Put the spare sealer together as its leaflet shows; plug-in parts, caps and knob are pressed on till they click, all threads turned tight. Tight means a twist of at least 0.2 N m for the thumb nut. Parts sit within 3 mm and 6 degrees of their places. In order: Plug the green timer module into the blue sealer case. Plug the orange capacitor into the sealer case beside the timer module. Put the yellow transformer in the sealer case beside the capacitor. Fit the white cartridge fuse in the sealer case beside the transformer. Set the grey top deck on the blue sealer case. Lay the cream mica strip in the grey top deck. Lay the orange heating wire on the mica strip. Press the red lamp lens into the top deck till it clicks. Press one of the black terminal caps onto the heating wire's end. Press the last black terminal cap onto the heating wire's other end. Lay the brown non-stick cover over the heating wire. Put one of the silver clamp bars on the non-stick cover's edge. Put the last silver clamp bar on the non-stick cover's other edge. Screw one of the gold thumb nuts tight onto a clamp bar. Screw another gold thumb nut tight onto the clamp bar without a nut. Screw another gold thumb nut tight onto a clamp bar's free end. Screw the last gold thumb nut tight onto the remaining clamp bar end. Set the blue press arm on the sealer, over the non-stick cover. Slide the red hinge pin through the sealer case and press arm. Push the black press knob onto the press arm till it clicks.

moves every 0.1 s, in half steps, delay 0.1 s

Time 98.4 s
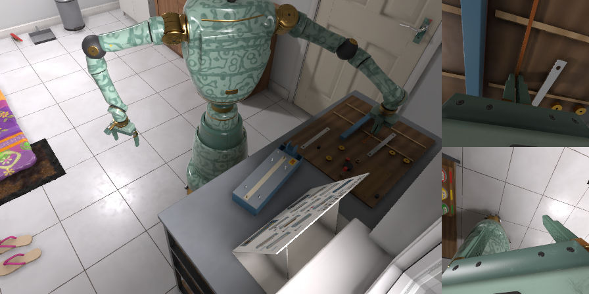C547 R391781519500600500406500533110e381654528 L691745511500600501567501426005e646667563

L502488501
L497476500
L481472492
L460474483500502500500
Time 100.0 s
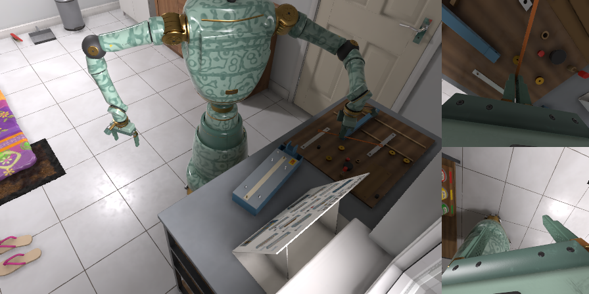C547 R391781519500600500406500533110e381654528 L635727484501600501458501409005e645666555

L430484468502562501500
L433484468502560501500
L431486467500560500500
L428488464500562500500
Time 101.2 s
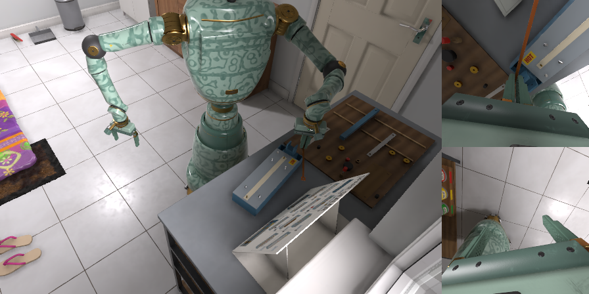C547 R391781519500600500406500533110e381654528 L586719458500600502404500528005e620671521

L406496435497558500500
L404504434499552502500
L412524440500534500500
L427540453497516500500
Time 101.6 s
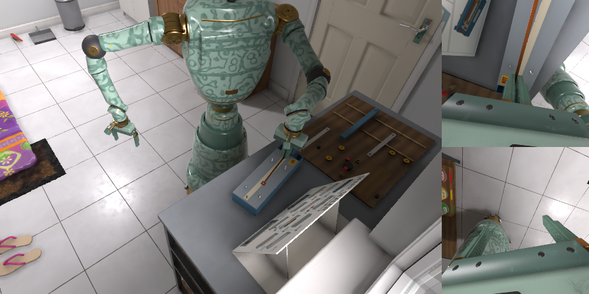C547 R391781519500600500406500533110e381654528 L566721444500600503421499561005e598671508

L454546470
L477542487
L492528494
L498512499
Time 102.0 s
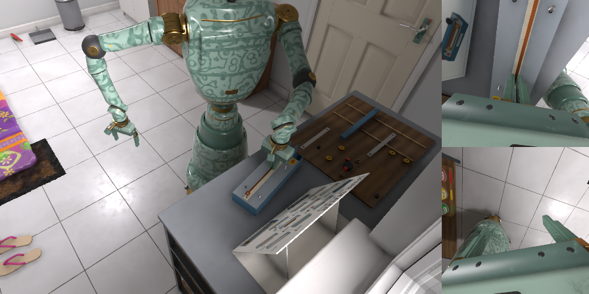C547 R391781519500600500406500533110e381654528 L559729440500600501423499563005e589673506

hold
L502500501
L502500501500500500500
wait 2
L500504500501500498500
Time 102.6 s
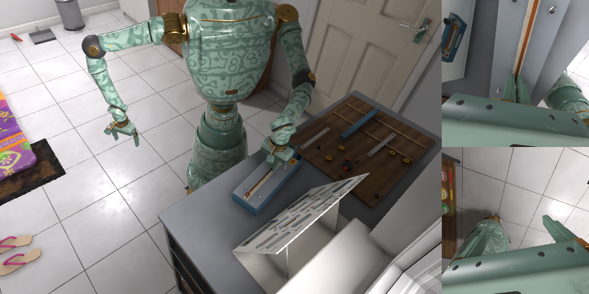C547 R391781519500600500406500533110e381654528 L560730440500600501423500563005e589673506

L499508502
L499508502
L502508501
L502510501
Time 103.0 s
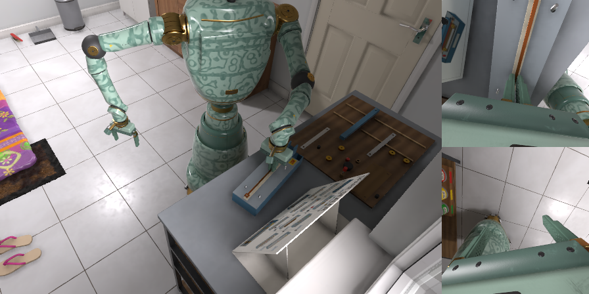C547 R391781519500600500406500533110e381654528 L559731440501600501423500563005e588673506

L500510500
L500512500
L499512502
hold
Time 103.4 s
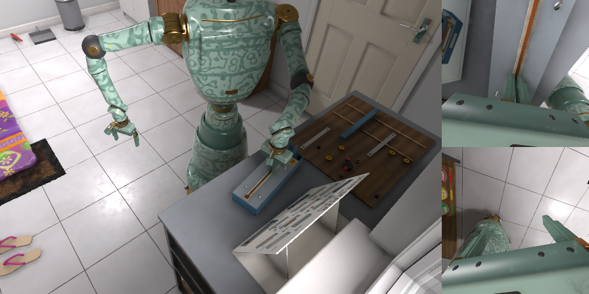C547 R391781519500600500406500533110e381654528 L560734440501600502422500563005e587674506

L500502500
hold
hold
L502500501501500498510
hold
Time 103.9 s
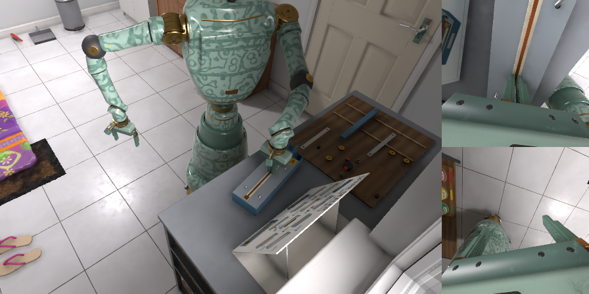C547 R391781519500600500406500533110e381654528 L560735440501600502423500563015e587674506

L500500500500500500500
hold
L500496500
L502486501
L512474505
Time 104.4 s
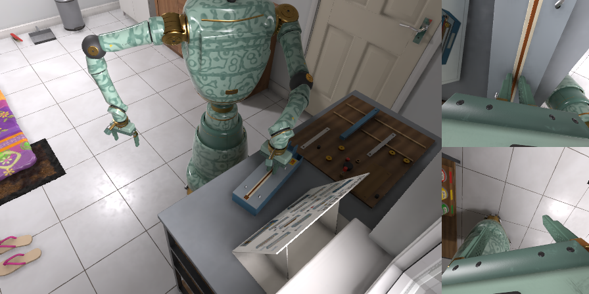C547 R391781519500600500406500533110e381654528 L560734440501600502423500563015e587674506

L528464510
L560464518
L592470529500498500500
L616480536500496500500
